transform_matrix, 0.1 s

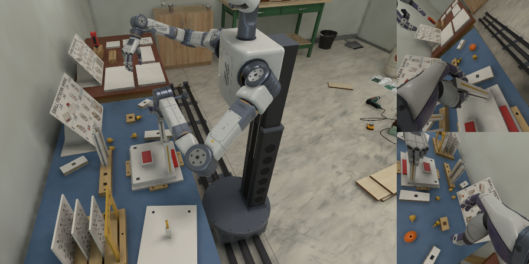R 500 -380 328, 0 0 -100, 65 76 0, 70, tips 16 4 125, 24 90 126, 6 89 125, -10 40 66, -22 39 60. L 420 -54 188, 8 -4 -100, -12 99 -5, 18, tips 11 -32 123, 24 -64 125, 7 -66 125, -10 -43 56, -22 -42 50. Base. Camera 476 942 895, -18 -76 -63, -97 24 -1
right matrix: -0.764 0.645 -0.003 0.500 0.645 0.764 0.000 -0.380 0.002 -0.002 -1.000 0.328; gripper: 0.070; thumb: 0.016 0.004 0.125; index: 0.024 0.090 0.126; middle: 0.006 0.089 0.125; ring: -0.010 0.040 0.066; little: -0.022 0.039 0.060
left matrix: -0.990 -0.119 0.080 0.420 -0.123 0.992 -0.039 -0.054 -0.075 -0.049 -0.996 0.188; gripper: 0.018; thumb: 0.011 -0.032 0.123; index: 0.024 -0.064 0.125; middle: 0.007 -0.066 0.125; ring: -0.010 -0.043 0.056; little: -0.022 -0.042 0.050
base: 0.000 0.000 0.000

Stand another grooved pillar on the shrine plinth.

right index: 0.024 0.089 0.126; ring: -0.010 0.040 0.065; little: -0.021 0.039 0.060
left matrix: -0.990 -0.119 0.080 0.419 -0.122 0.992 -0.039 -0.054 -0.074 -0.048 -0.996 0.187; gripper: 0.003; thumb: 0.015 -0.054 0.114; index: 0.023 -0.054 0.121; middle: 0.006 -0.055 0.120; little: -0.021 -0.041 0.051
